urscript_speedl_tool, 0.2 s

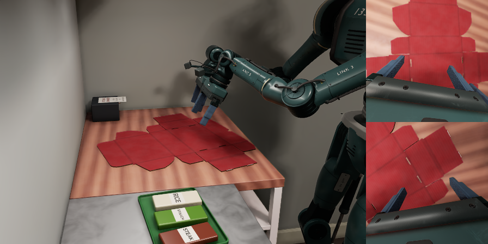R 56 425 1379, -32 94 -5, -14 0 99, 110. L 57 398 1160, -47 88 -7, -20 -3 98, 110. Base. Camera 508, 0 34 94, 100 0 0

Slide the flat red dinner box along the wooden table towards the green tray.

speedl(in_tool([0.000, 0.000, 0.000, 0.00, 0.00, 0.00]), a=5) # right
rq_move(0) # right
speedl(in_tool([-0.064, -0.028, 0.008, 0.30, -0.32, -0.54]), a=5) # left
rq_move(0) # left
set_base([0.000, 0.000, 0.00])
